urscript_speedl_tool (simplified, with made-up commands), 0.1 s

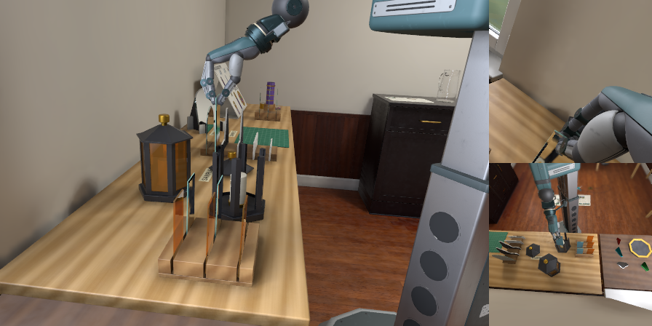R -52 109 721, -14 98 -16, -99 -13 10, 0, tips 15 41 123, 21 51 125, 5 52 125. Base. Camera 1123, 2 33 94, 100 -5 0

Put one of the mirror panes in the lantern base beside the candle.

speedl(in_tool([-0.032, -0.016, 0.111, -0.04, 0.08, 0.10]), a=5)
rq_move(253)
set_thumb([0.000, 0.000, 0.000])
set_index([0.000, 0.000, 0.000])
set_middle([0.000, 0.000, 0.000])
set_base([0.000, 0.000, 0.00])
